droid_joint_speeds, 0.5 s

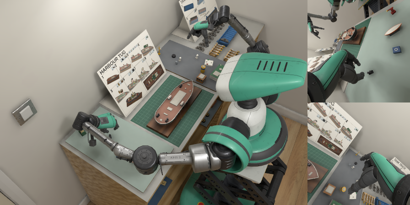R joints 62 71 -8 118 75 -102 30, 469 -345 256, 1 1 -100, 100 -1 1, 72, tips 15 -12 123, 15 106 124, 6 44 74, -9 40 66, -21 39 60. L joints 94 42 -75 47 122 -102 -121, 599 281 64, 18 -22 -96, 59 81 -7, 13, tips 16 -27 124, 15 -67 126, 6 -43 74, -10 -40 66, -21 -39 60. Torso joints 172. Base. Camera 26 771 1155, 35 -53 -77, -84 -55 0

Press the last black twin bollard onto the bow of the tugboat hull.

[0.01, 0.00, -0.01, 0.00, 0.00, 0.00, 0.00, 0.25, 0.000, 0.000, 0.000, 0.000, 0.000, 0.000, 0.000, 0.000, 0.000, 0.000, 0.000, 0.000, 0.000, 0.000, 0.000, 0.00, -0.11, -0.02, -0.24, -0.07, -0.10, -0.22, 0.87, 0.000, 0.000, 0.000, 0.000, 0.000, 0.000, 0.000, 0.000, 0.000, 0.000, 0.000, 0.000, 0.000, 0.000, 0.000, -0.001, 0.000, 0.000, 0.000]
